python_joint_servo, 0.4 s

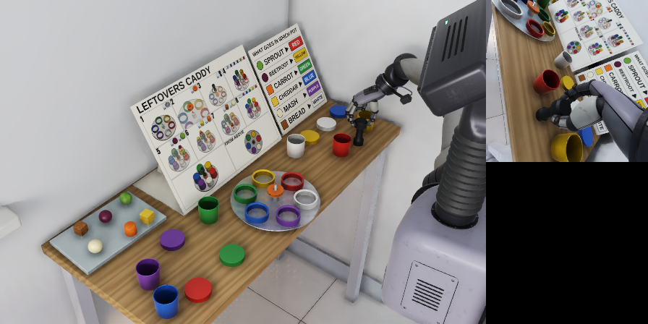R joints 121 79 31 41 -26 -68 -83, 408 -597 77, 0 0 -100, 89 45 0, 31, tips 13 18 105, 20 62 105, 5 62 105, -9 34 54. Torso joints 745. Base. Camera -5 694 950, 42 -67 -61, -85 -53 0
arm.servo_j([2.109, 1.381, 0.547, 0.712, -0.461, -1.184, -1.454])
arm.gripper.move(0.031)
arm.move_thumb(0.013, 0.018, 0.105)
arm.move_index(0.020, 0.062, 0.105)
arm.move_middle(0.005, 0.062, 0.105)
arm.move_ring(-0.009, 0.034, 0.054)
torso.move(0.745)
base.move(0.000, 0.000, 0.000)

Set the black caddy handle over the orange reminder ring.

arm.servo_j([2.285, 1.390, 0.533, 0.724, -0.603, -1.275, -1.383])
arm.gripper.move(0.015)
arm.move_thumb(0.016, 0.051, 0.091)
arm.move_index(0.018, 0.044, 0.100)
arm.move_middle(0.004, 0.044, 0.098)
arm.move_ring(-0.009, 0.034, 0.051)
